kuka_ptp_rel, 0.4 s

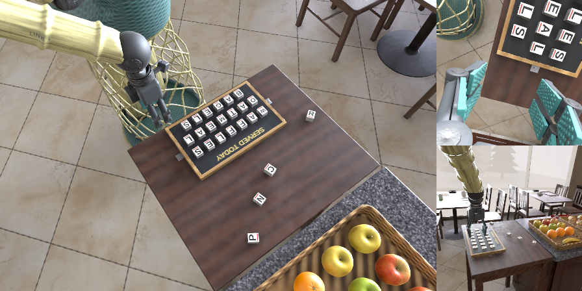R joints 163 49 8 138 -70 -53 -21, 487 -330 1051, 1 0 -100, 95 -32 1, 70. Torso joints 691. Base. Camera 950 -596 1768, -31 35 -89, 80 60 -4

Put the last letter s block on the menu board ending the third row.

END
